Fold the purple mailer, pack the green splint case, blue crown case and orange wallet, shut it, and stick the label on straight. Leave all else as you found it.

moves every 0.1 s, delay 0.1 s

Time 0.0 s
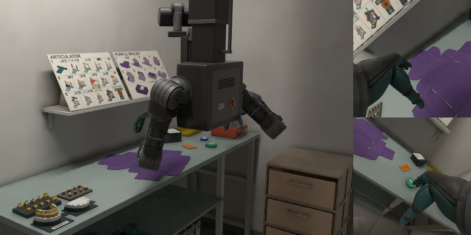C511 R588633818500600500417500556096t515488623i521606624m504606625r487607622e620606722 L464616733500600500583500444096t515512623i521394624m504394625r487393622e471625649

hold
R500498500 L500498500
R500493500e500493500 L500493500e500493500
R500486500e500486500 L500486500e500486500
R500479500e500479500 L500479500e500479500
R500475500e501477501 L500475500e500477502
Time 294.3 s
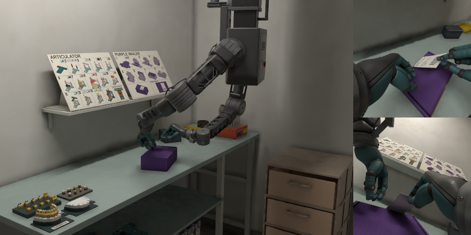C511 R483631760420555525453418532000t516540623i518550625m506545563r490543555e585596809 L469639740543587522569483430016t515469625i523437625m506438625r490460566e504557638

R512518497t504511496e501500496
R511519497
R508519498
R507519498
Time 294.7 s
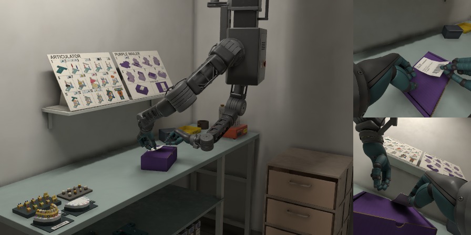C511 R487638759420555525453417532000t516540623i518550625m506545563r490543555e586596807 L469639740543587522569483430016t515469625i523437625m506438625r490460566e504557638

R504512499
hold
R500500500
hold
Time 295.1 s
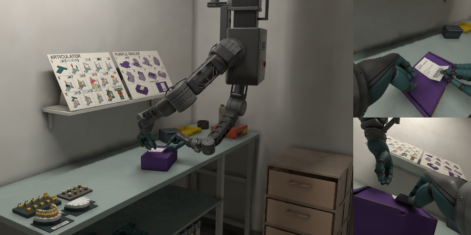C511 R489643759420555525453418532000t516540623i518550625m506545563r490543555e586596805 L469639740544587522569483430016t515469625i523437625m506438625r490460566e504557638

hold
hold
L503501519
L505503539501500500500
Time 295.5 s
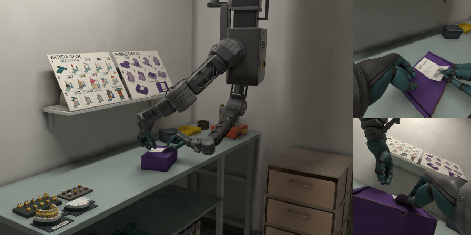C511 R489643758420555525453418532000t516540623i518550625m506545563r490543555e586596805 L469639740543587522570483430016t515469625i523437625m506438625r490460566e504557638

L507504552
L507506547501499500500
L506510534
L504515521
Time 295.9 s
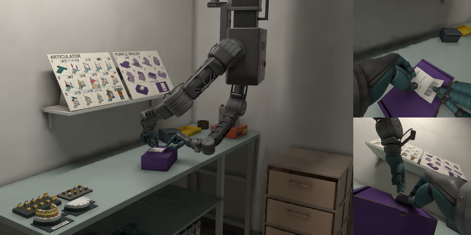C511 R489643759420555525453418532000t516540623i518550625m506545563r490543555e586596805 L471641757544587524570484430016t515469625i523437625m506438625r490460566e501564649

L502515508
L501511502500500500500
hold
L501505498
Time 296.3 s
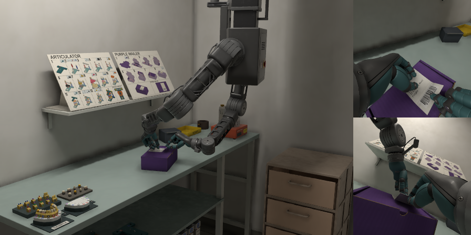C511 R489643759420555525453418532000t516540623i518550625m506545563r490543555e586596805 L472645763543587524570485430015t515469625i523437625m506440624r490460566e501568655

Lm500496502
hold
Lm500495503
Lm500494503
hold
R500499500t502506498i501492497 Lm500493504
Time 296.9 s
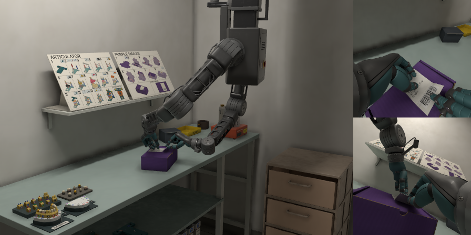C511 R489643759420555525453418532000t516540623i518550625m506545563r490543555e586596805 L472645763543587525570485430015t515469625i523437625m506441624r490460566e501568655

R499497501t500501500i500499500 Lm499492504
R498496502t500498500i500502500
Rt500496500i500504500 Lm499491504
Rt500493500i499510499m500499503r500499503 Lm500491504
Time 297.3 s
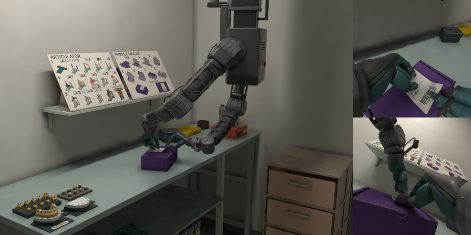C511 R488641759420555525453418532000t516538623i518551625m506545563r490543555e586596805 L472645763543587525570485430015t515469625i523437625m506440624r490460566e501568655

Rt499492501i498514499m500499506r500499505 Lm500490504
Rt498491501i498510499r500499505
Rt499492501i499504500m500500504r500499505 Lm500489504
Rt499494501m500500502r500499505
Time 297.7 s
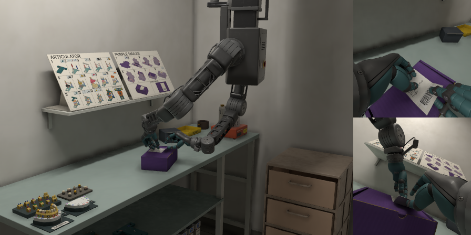C511 R488641759420555525453418532008t515530624i516562625m506544568r490542560e586596806 L472645763543587525570485430015t515469625i523437625m506440624r490460566e501568655

Rt499495501m500500502r500499504
R501500499m500500502r500499503 Lm501488505
R503499499t500498501m500500502
R506499499t500500501m500500502 Lm501487505
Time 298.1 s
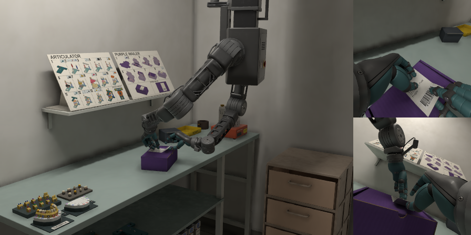C511 R488641759420555525453418532013t514525625i516562625m506543571r490540565e586596806 L472645763543587524570485430015t515469625i523437625m506440624r490460566e501568655

R510499498t501502500m500500502 Lm500487505
R514499496t500504499m500500502
R518499495t500505499m500500502 Lm500486505
R520499494499500499500t500506498
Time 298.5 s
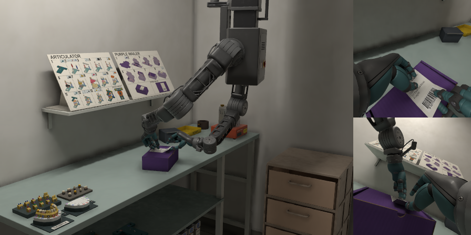C511 R491641759420555525454417532013t515524625i516562625m506543573r490540566e588596806 L472645763543587524570485430015t515469625i523437625m506439625r490460566e501568655

R521498494t500506498e510500504 Lm500485505
R517497495t499506498
R510498497
Rt500502500 Lm499485505
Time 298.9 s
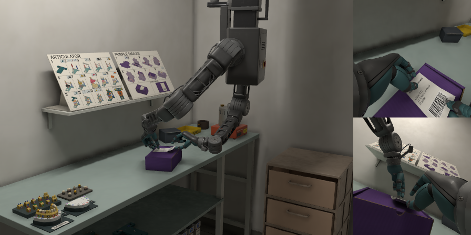C511 R498641757421556525453418533007t515530624i516562625m506543574r490540566e592596807 L472645763543587525570485430016t515469625i523437625m507438625r490460566e501568655

R500500500t500502501
hold
hold
R503497521500500498500
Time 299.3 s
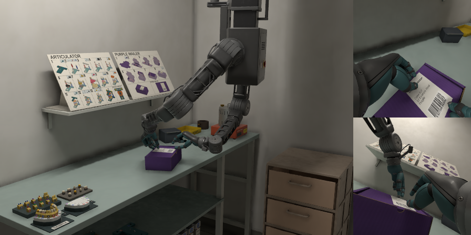C511 R498641757421556525453418533005t515532624i516562625m506543574r490540566e592596807 L472645763543587525570485430016t515469625i523437625m506437625r490460566e501568655

R504493539500500496500
R503494542500499489500 Lm500488504
R500497526499499484500e512495529
R498500514499499480500e508496518
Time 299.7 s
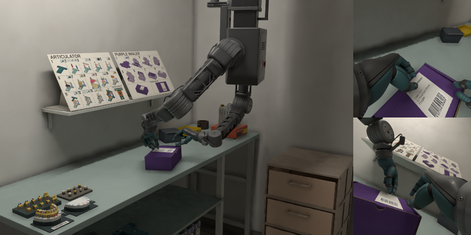C511 R499639769427563524445423533005t515533624i516562625m506543574r490540566e597595817 L472645763543587525570485430017t515469625i523437625m506437625r490460566e501568655

R498502511499500480500e505497511 Lm500488504
R498508508499500483500
R499514506500500487500
R499517504500500492500
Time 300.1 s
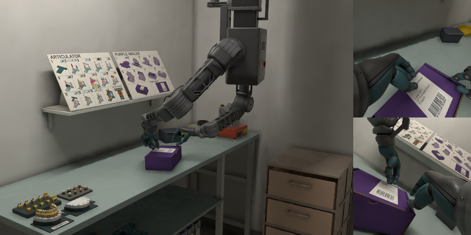C511 R499641773443579523429439533005t515533624i516562625m506543574r490540566e600594823 L472645763543587525570485430017t515469625i523437625m506437625r490460566e501568655

R500515502
R500510501t500499500 Lm500488505
hold
Rt500494501
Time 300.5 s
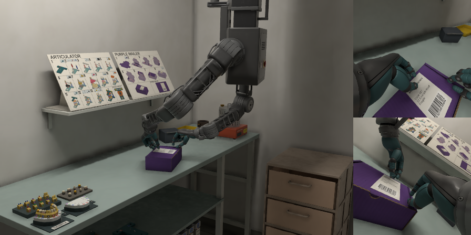C511 R499646774449583522424444534000t515537623i516562625m506543574r490540566e599594822 L472645763543587525570485430016t515469625i523437625m506438625r490460566e501568655

R500503501t500492502
Rt500491502 Lm500486505
Rt500490502
Rt500489503
R500504501t500488503
R500506501t500488503 Lm500485505
R500507501t500487503
R500508501t500486503
Rt501484504
Rt501483504
R500507502t501482504 Lm500484505
Rt502480504
Rt502479504
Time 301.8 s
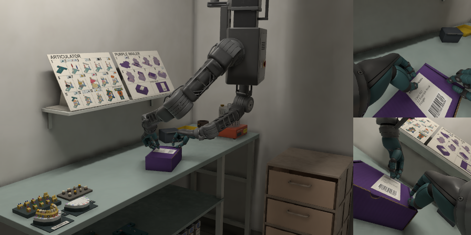C511 R499646773448583522424444534000t514538623i516562625m506543574r490540566e599594822 L472645763543587525570485430016t515469625i523437625m506438625r490460566e501568655

Rt502478504
Rt502477504 Lm500483505
Rt502477504 L503505499
Rt502476504 L513503506499501499500
Rt502475503 L524501513
Rt503475503 L536502511
R502508501 L541505500499501499500
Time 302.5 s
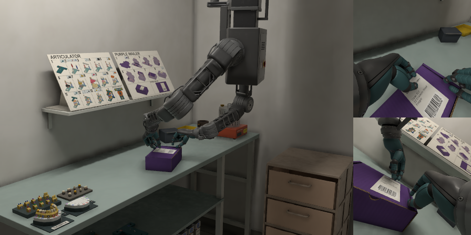C511 R498646774448583522425444534002t514535624i516562625m506543574r490540566e599594822 L475644765543587524570485430019t515469625i523437625m506432627r490460566e502569655

Rt504475503 L544507491m500496502
Rt503475503 L543506487m500501501
Rt503475503 L541506483m500505500
Rt504475503 L540507479m500513498
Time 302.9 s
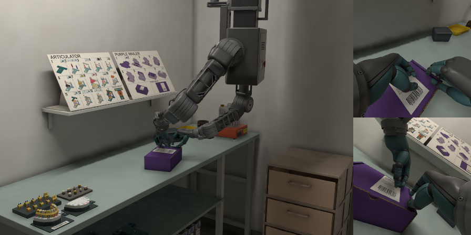C511 R498645774448582522425443534004t514533624i516562625m506543574r490540566e599594822 L488643764542588524570486430026t515469625i523437625m506419630r490460566e507571650

L520504471m499510498
R502508499 L501502467m499509498
Rt503474502 L482501475m499507498
L471501490m500505498
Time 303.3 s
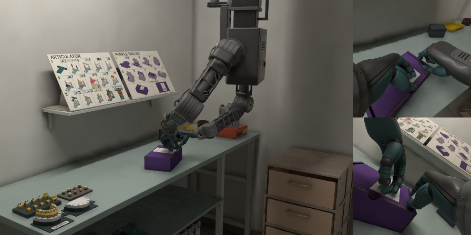C511 R498645774448582522425443534004t515534624i516562625m506543574r490540566e599594822 L498645756544587523569484429019t515469625i523437626m507433627r490460566e512568642

L465501502m500502499
L464501507
L463501508500500500500m500499500
L466502508
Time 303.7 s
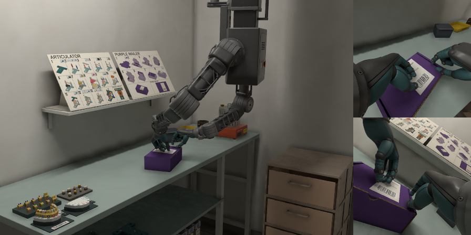C511 R498645774448582523425443534005t515532624i516562625m506543574r490540566e599594822 L487645753544587523569484429016t515469625i523437626m506438625r490460566e507566644

Rt503476502 L478502504
L492502501m500497501
Lm500496502
Lm500495502
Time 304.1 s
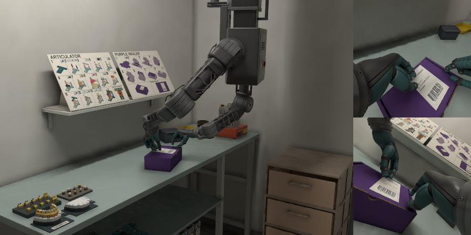C511 R498645774448582523425443534005t515532624i516562625m506543574r490540566e599594822 L475645756544587523569484429015t515469625i523437626m506440624r490460566e503566649

hold
Rt503477503 L503503501500501500500m500494503
L505505506500503500500m500493503
L508505509500503500500
L510505507m501491504
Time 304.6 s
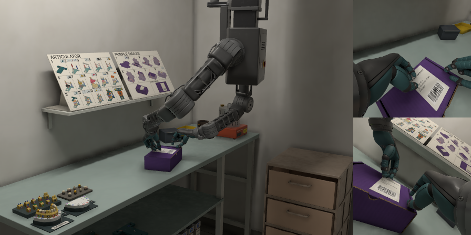C511 R498645774448582523425443534005t515532624i516562625m506543574r490540566e599594822 L475645757544587523568484428014t515469625i523437626m506441624r490460566e503567650

Rt504478503 L514505503499501499500m501490504
L520505503m501489505
L525506502
L528506499m501490505
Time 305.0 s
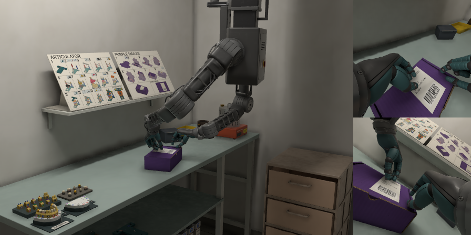C511 R498645774448582523425443534005t515532624i516562625m506543574r490540566e599594822 L478645760544587522567484427015t515469625i523437626m506439624r490460566e503568651

L528507495
Rt504479503 L528507493m500491504
L528507492m500493503
L528507491
